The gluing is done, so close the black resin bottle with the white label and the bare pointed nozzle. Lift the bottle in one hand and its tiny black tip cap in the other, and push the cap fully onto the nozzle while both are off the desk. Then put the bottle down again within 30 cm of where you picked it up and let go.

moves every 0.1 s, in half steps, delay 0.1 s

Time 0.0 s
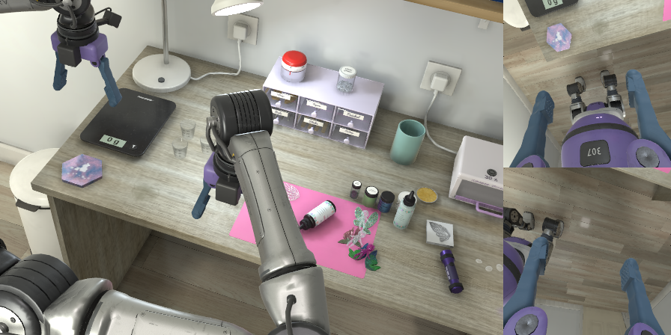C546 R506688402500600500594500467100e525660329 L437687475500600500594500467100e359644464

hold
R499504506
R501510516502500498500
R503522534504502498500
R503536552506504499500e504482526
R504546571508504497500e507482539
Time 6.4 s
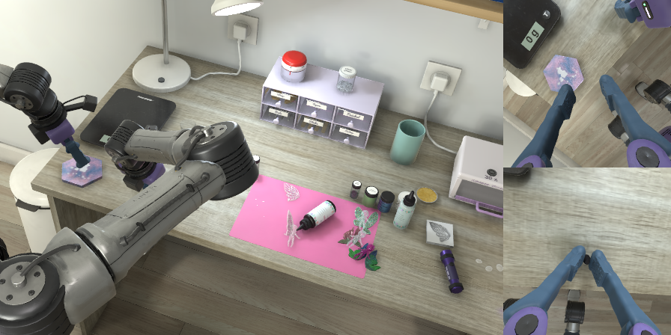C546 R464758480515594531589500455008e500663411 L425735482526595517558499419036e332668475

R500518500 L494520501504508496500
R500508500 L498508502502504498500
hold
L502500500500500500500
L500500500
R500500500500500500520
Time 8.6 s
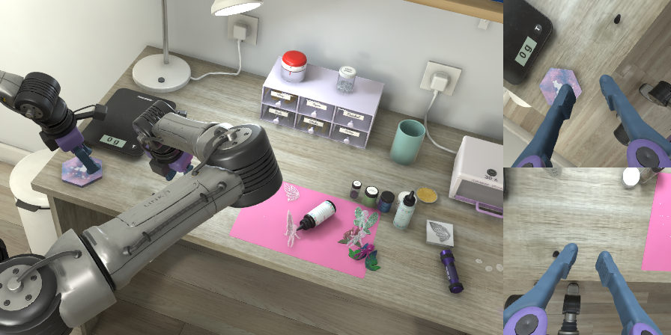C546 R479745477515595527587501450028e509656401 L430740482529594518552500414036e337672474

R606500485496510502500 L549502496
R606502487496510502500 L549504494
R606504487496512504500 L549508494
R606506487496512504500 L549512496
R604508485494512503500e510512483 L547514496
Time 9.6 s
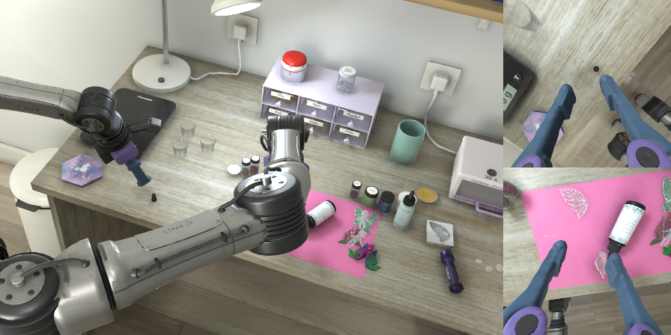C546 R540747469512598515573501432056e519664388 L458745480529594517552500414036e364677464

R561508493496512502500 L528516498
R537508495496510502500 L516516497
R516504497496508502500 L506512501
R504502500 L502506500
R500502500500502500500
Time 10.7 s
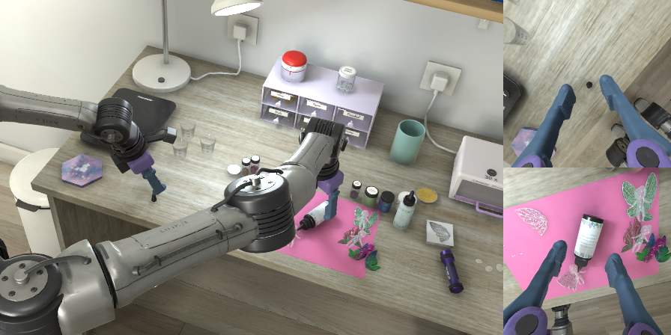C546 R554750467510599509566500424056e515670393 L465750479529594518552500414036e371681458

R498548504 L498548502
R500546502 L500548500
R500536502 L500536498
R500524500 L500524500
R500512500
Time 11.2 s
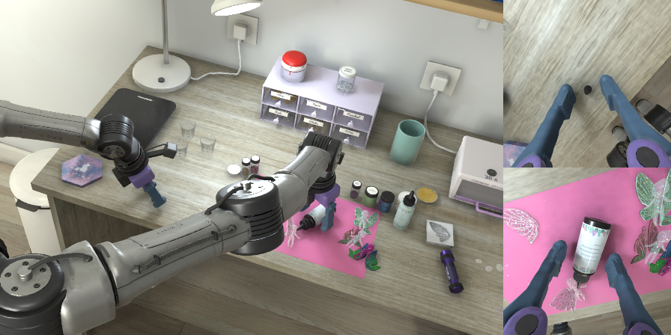C546 R554761468510599509566500424056e512678397 L465761479529594518552500414036e373687455

hold
R500500500 L500500500
R500500500500500500460 L500500500500500500464
R500500500500500500460
R500500500500500500460
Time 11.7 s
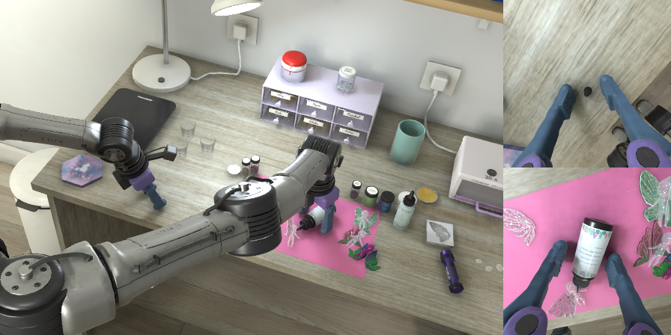C546 R554762468510599509566500424056e512679397 L465763479529594518552500414036e373688455

R500500500500500500460
R500500500500500500466
hold
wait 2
R500484500 L500484500
R500464500 L500466500
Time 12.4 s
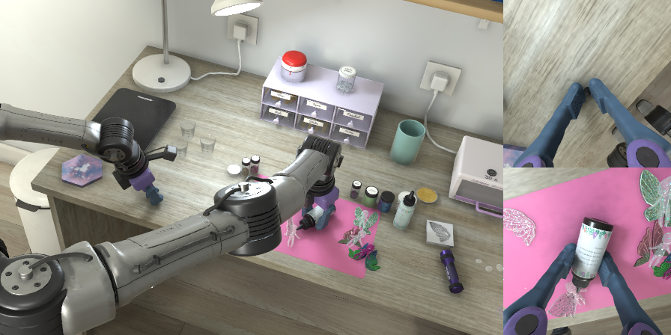C546 R554762468510599509566500424028e512679398 L465763479529594518552500414008e373688455

R498442500500502500500 L500444500500500498500
R494432499498504502500 L500432500500500496500
R478434504495508510500 L506426501499500488500
R461446509495516516500 L514432503500500478500
R440464515492522519500 L520444504501500470500
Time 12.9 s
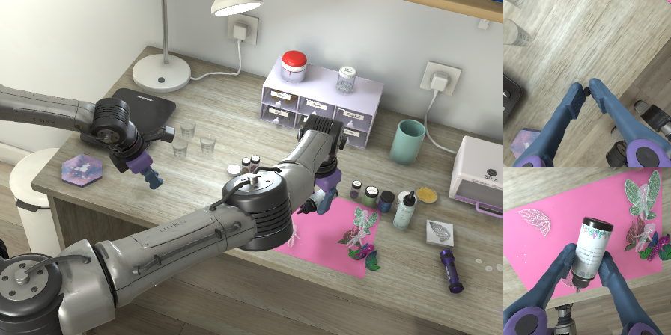C546 R552748468508599508563501422028e515670395 L465747479533592518552498415008e369680460

R428478516490524523500 L524456504499500466500
R422486517490524525500e480492526 L526458504499500462500
R420488519490526523500e480494526 L526460504501500462500
R418486521492526523500 L526460504501502464500
R418486519492526525500 L526458504501502464500
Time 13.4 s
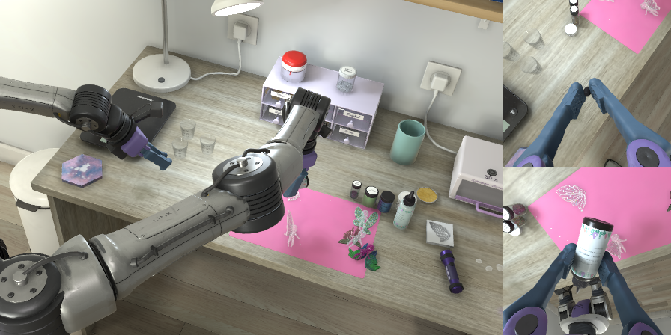C546 R535742472490599501545505411028e511667400 L471735480558579518549483415008e359679466

R418486519492524525500 L524458504501500462500
R418486519490524523500 L524460502499500462500
R422486519490526523500 L528466502499500464500
R430486516492526523500 L530474503501500464500
R443488513492524523500 L532486503501500464500
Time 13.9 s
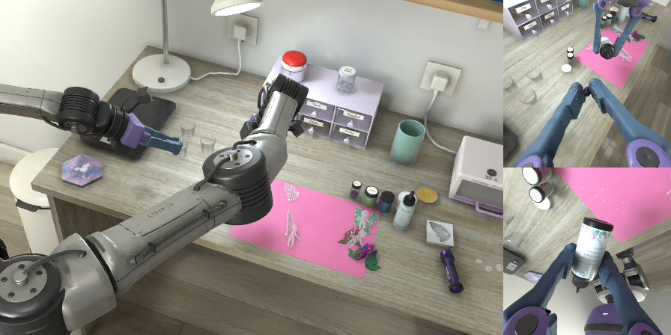C546 R510737478466594497518504402028e507668405 L479723481583552518539467414008e353685468

R455492512492522521500 L530496503501500468500
R469494509495514516500 L522502502500500478500
R486498503497508508500 L512506501501498488500
R494498499500504504500 L506504501501498494500
hold
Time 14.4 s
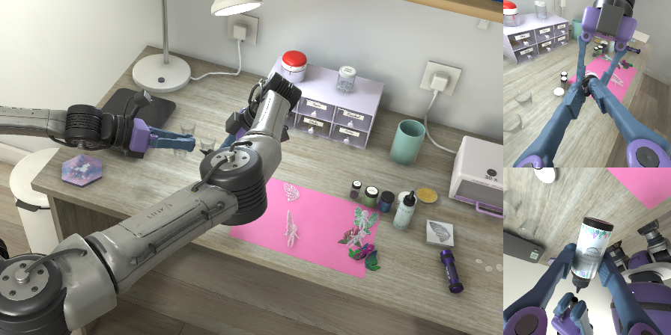C546 R499735481451587499501500400028e506670406 L485722482593531518530459414008e354697463

hold
hold
L506504499500502498500
L512510499501502494500
L518514500
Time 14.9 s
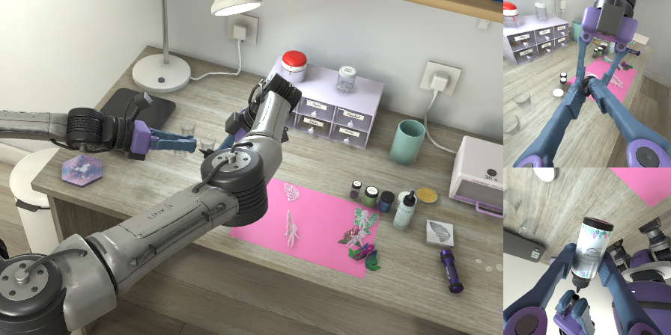C546 R499735481450587499501500400028e506671406 L486722481594529518529458414008e355698462

L520514500
L520512500
L516510501
L514510501
L510508501
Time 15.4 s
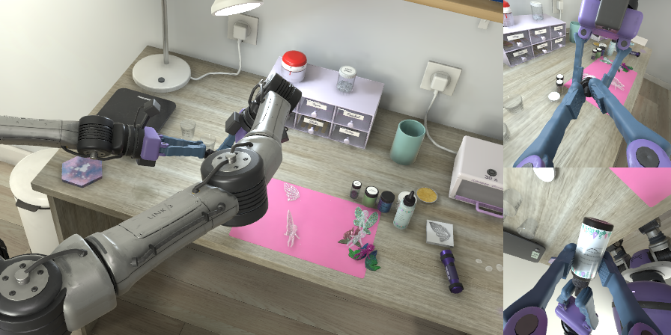C546 R499735481450587499501500400028e506671406 L491726481595527518528458414008e361699459

L510508499
L508508499
hold
L504506500
hold
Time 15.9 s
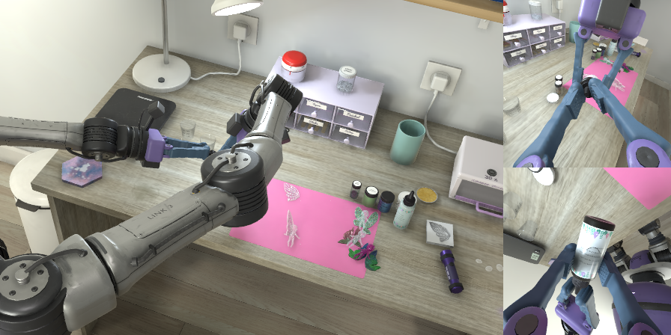C546 R500736481451587499500500400027e506671405 L493727481595527518528458414008e363698458

hold
L500502500
L496500500
L494498499
L492498499
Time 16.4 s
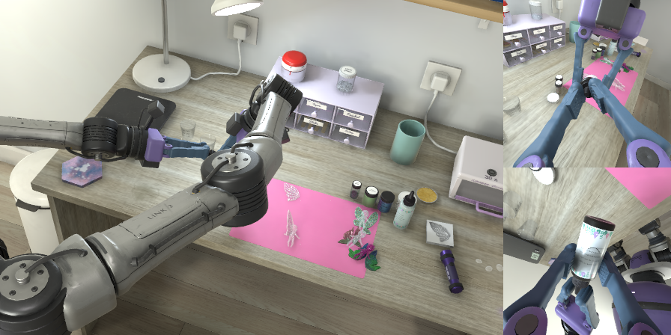C546 R500735481451587499501500400026e506671406 L492726481595527518528458414008e362698458

L494498499
hold
hold
L498500498500500500526
hold
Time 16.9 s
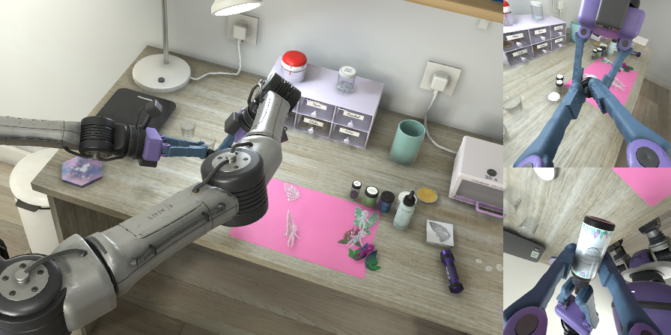C546 R499735481450587499501500400026e506670405 L492726482595527518528458414008e361699459

hold
L500498502
hold
hold
L494496499
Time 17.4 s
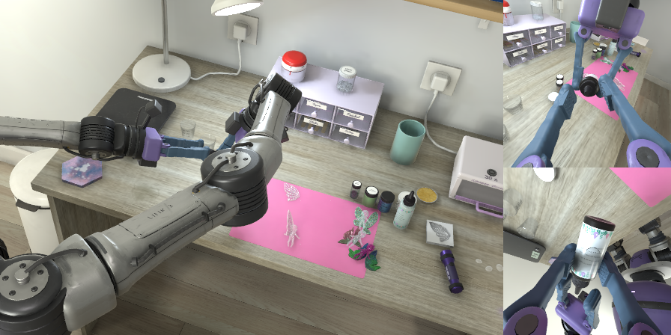C546 R499735481450587499501500400026e506671406 L491726481595527518528458414034e361699459

L482488498
R502500500500498498500 L468478499
R506502501 L456470500
R516504497503492492500 L450466500
R533508491505484486500 L450464500
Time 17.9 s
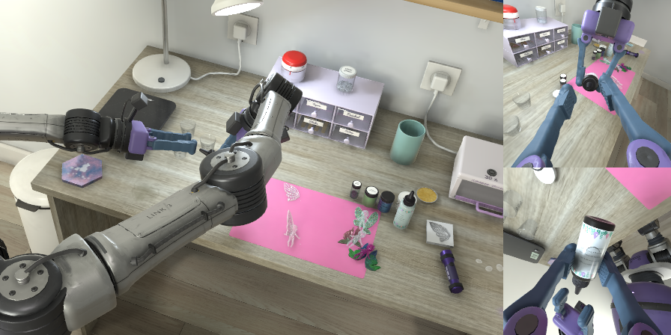C546 R500736481452588499502500400026e506671406 L483721481594527518529458414034e353700462

R553512487508480483500 L454466500
R568516484508476479500 L462472501
R576518483508474477500 L474482500
R578518483510474477500 L486492499
R578520483510476477500 L496496500
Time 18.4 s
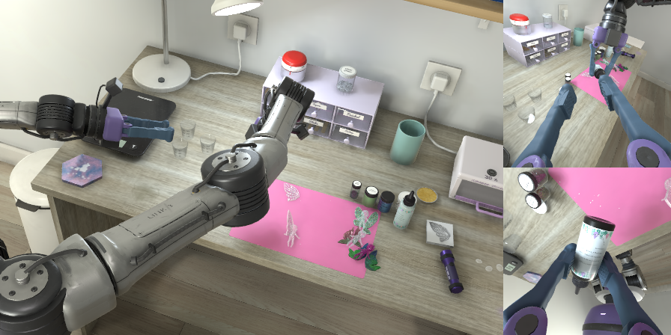C546 R517739477469595497525505403026e507670405 L473713481594527518529458414034e341699467

R578520483508476477500
R578520483508474477500e506496495
R580518483508474477500
R578516485510474477500
R576518485510474477500
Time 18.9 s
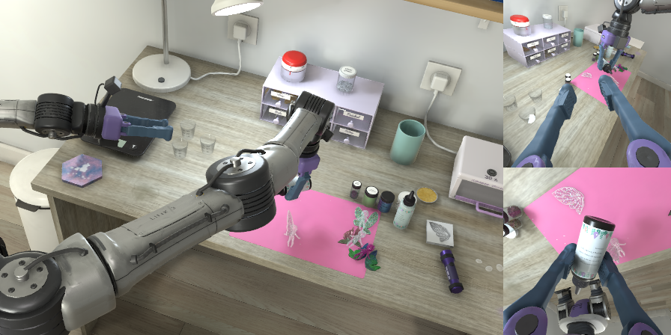C546 R539745472491600500548505413026e509670403 L473713481595527518528458414034e341698467

R569522486508476479500
R559530487508478479500
R543538492508482483500
R524542496505490490500
R510544499
